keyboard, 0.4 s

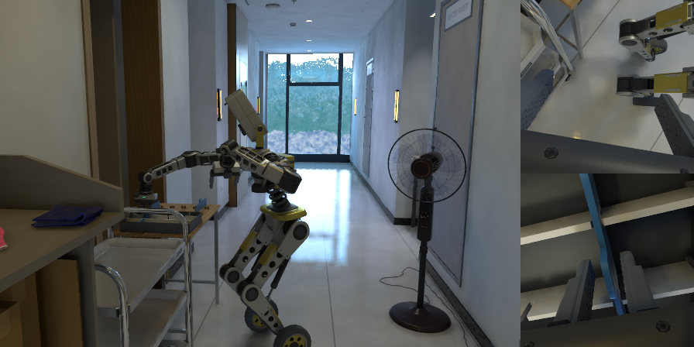R -607 573 2218, 0 100 0, -99 0 11, 26. L -163 339 1858, -17 84 52, 95 1 31, 99. Base. Camera 1312, 0 15 99, 100 0 0

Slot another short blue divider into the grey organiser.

R> d11 r56 w17
